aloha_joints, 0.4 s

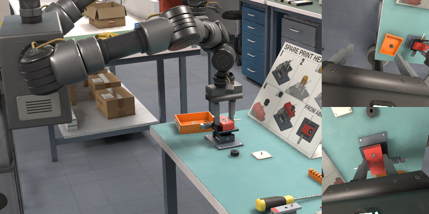R joints 104 -1 -122 64 -67 26 -120, 621 -74 80, 0 0 -100, -99 -11 0, 39. L joints 125 11 -128 69 -75 42 142, 619 204 260, 0 0 -100, 0 -100 0, 110. Torso joints 746. Camera 97 -1634 712, 19 92 -33, 98 -21 -5
[2.179, 0.194, -2.238, 1.207, -1.304, 0.739, 2.480, 1.00, 1.813, -0.017, -2.121, 1.109, -1.170, 0.458, -2.101, 0.36, 0.746]

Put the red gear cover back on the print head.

[2.179, 0.193, -2.240, 1.204, -1.304, 0.741, 2.478, 1.00, 1.807, -0.018, -2.123, 1.106, -1.165, 0.454, -2.102, 0.27, 0.746]
